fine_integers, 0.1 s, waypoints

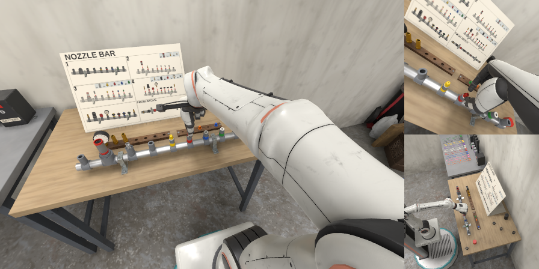R 524 44 133, 0 0 -100, 100 -2 0, 9, tips 22 44 176, 23 86 178, 10 63 92, -14 59 81, -32 59 73. Base. Camera 19 134 597, 69 -20 -70, -28 -96 0
52435,4422,13348,22448,21951,-38,895,2150,4419,17634,2273,8566,17809,950,6322,9168,-1403,5933,8085,-3153,5919,7315,0,0,0

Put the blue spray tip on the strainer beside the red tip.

52920,3700,15245,22229,22153,-59,2884,2150,3144,17635,2170,9987,17809,897,6333,9700,-1404,5765,8789,-3100,5676,7956,15,11,-5
